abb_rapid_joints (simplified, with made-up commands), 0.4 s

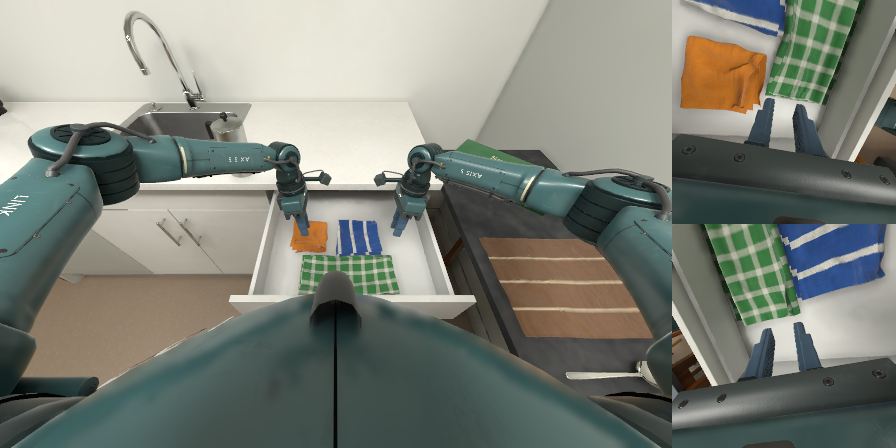R joints 72 33 -90 74 -87 81 -50, 489 -172 911, -22 15 -96, 97 -1 -23, 24. L joints 85 20 -112 70 -69 69 -46, 489 87 914, -23 -15 -96, -97 0 23, 24. Torso joints 494. Base. Head 0 52. Camera 105 0 1415, 62 0 -78, 0 -100 0
T_ROB_R: MoveAbsJ [71.9,33.4,-89.7,74.0,-86.8,80.7,-49.6], v10, fine, tool0;
T_ROB_R: g_MoveTo 24.1;
T_ROB_L: MoveAbsJ [84.7,19.8,-111.8,69.7,-69.2,68.9,-45.6], v10, fine, tool0;
T_ROB_L: g_MoveTo 23.6;
Set_torso [493.8];
Set_base [0.0,0.0,0.0];
Set_head [-0.1,51.5];

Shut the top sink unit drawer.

T_ROB_R: MoveAbsJ [73.7,35.6,-89.1,79.0,-87.5,81.0,-46.7], v50, fine, tool0;
T_ROB_L: MoveAbsJ [88.7,21.8,-113.4,75.7,-69.6,66.8,-42.3], v60, fine, tool0;
Set_torso [491.6];
Set_base [0.0,0.2,0.0];
